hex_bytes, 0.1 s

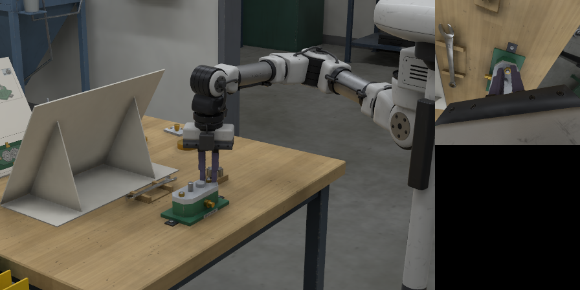R -19 614 1551, 0 100 0, 99 0 -11, 15. Base. Camera 683, 0 33 94, 100 0 0

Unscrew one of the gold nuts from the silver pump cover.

800800800800800800FFF800800800
